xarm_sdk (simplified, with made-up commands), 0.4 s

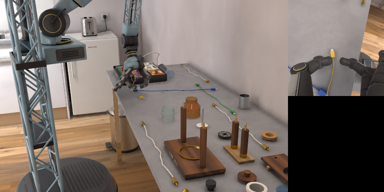R 436 -152 59, -6 -51 -86, -99 -4 10, 20, tips 0 -23 158, 30 124 157, 0 21 160, -30 125 157. Base. Camera -250 -1659 599, 41 85 -33, 90 -44 -3
arm.set_servo_cartesian([436.2, -152.5, 59.1, 173.5, -30.1, -84.3])
arm.set_gripper_position(113)
arm.move_thumb(0.0, -23.0, 157.9)
arm.move_index(30.3, 124.1, 157.0)
arm.move_middle(0.0, 20.5, 160.0)
arm.move_ring(-30.3, 124.7, 156.8)
base.move(0.0, 0.0, 0.0)

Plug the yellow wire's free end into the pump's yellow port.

arm.set_servo_cartesian([438.7, -147.8, 31.6, 173.5, -30.1, -84.3])
arm.move_thumb(0.0, -22.4, 158.0)
arm.move_index(30.3, 123.9, 157.0)
arm.move_middle(0.0, 21.0, 160.0)
arm.move_ring(-30.3, 124.2, 157.5)
base.move(0.1, 0.0, 0.0)
